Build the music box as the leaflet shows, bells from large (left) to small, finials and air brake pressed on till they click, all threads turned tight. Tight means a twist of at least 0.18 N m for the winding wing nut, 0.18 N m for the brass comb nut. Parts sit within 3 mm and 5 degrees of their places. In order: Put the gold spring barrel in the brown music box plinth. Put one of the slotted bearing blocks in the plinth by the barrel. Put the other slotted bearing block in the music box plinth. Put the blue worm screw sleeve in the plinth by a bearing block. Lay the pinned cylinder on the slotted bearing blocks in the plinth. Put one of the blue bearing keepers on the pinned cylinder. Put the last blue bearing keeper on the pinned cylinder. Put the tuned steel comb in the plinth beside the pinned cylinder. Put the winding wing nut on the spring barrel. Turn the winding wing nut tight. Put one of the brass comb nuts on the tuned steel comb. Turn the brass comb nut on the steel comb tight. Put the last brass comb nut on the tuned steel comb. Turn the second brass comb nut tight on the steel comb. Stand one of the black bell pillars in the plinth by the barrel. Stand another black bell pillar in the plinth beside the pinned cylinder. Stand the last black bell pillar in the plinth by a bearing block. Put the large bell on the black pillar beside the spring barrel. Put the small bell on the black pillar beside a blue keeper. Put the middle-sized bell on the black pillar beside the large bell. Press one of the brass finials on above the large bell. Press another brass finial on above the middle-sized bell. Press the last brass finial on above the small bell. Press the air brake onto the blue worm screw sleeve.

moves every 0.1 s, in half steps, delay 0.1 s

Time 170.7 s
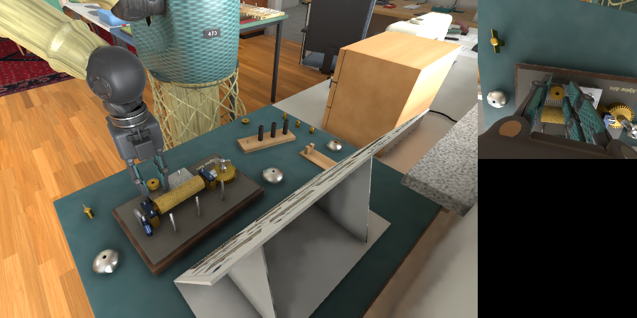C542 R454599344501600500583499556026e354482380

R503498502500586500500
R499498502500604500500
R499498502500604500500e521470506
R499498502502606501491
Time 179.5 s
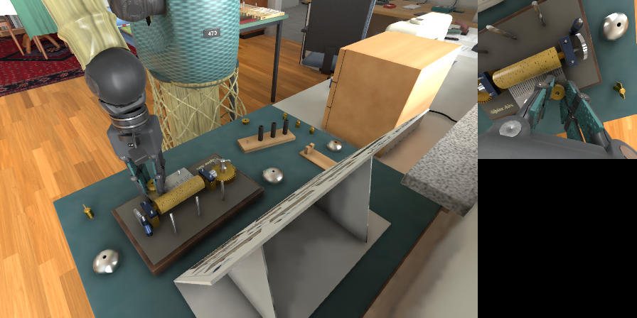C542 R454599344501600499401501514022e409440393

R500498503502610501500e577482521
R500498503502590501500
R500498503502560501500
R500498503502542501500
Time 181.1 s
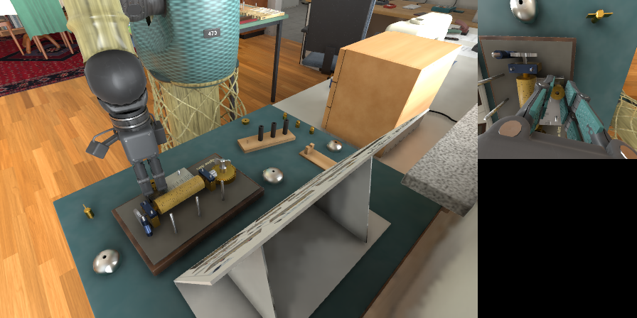C542 R454599344501600499456501590022e429436398

R500500500500522500500
R500500500500522500500
R500500500500524500500
R500500500500522500500
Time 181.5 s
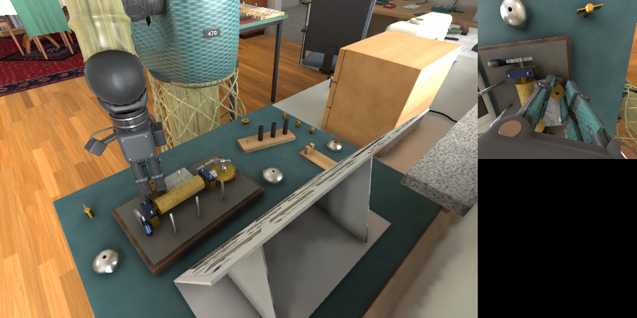C542 R454599344501600499471501596022e433436399

R500500500500514500500
hold
hold
R500500500500502500510
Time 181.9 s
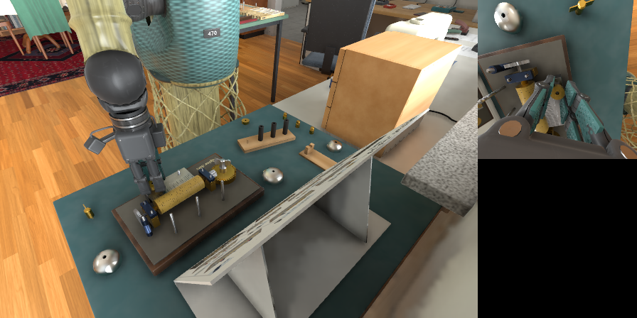C542 R454599344501600499476501597022e434436399

R500500500500502500509
hold
R502498501
R500488503e491492506
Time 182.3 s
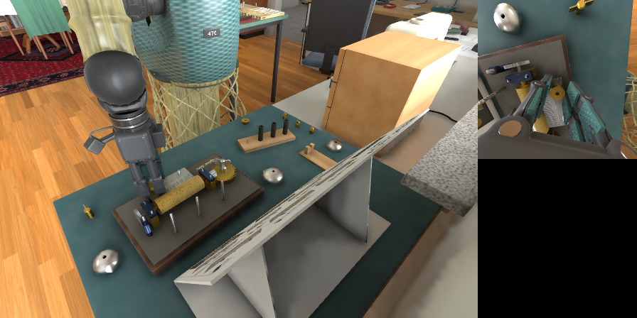C542 R454599344501600499477501597031e434436399

R502470504
R502468504500498500500e480482517
R502484501e466494502
Re456502489
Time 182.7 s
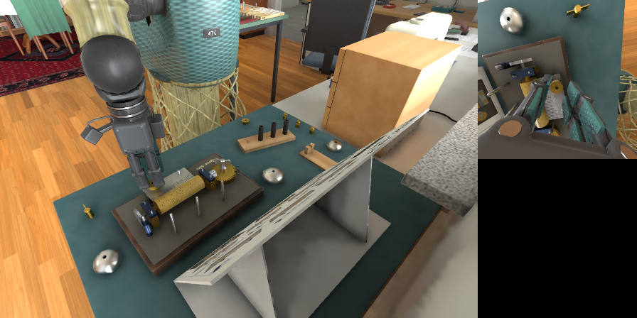C542 R454594345501600499476501597031e429433402

R498500499e452506487
Re451506485
Re451508485
Re449512484
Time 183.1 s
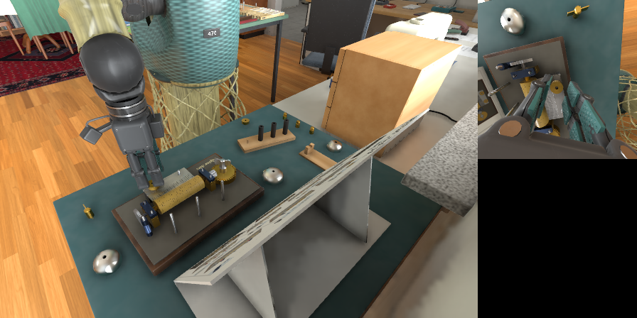C542 R454594345501600499476501597031e418434399

Re446514485
Re445516483
Re445518483
R502498501500500500517e444518485
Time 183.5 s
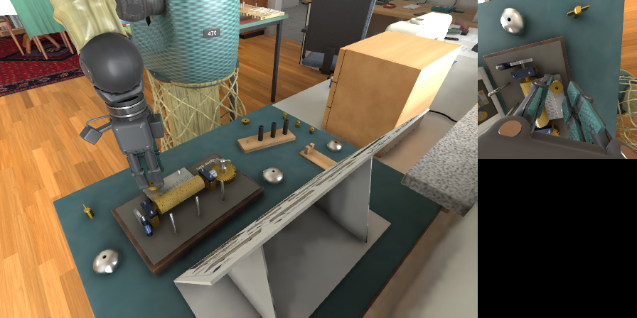C542 R454594345501600499476501597031e406437395

R515488524500492500500e466502502
R535474557500480500500e498480523
R549474582499472502500e521470531
R556486592499470502500e535474527
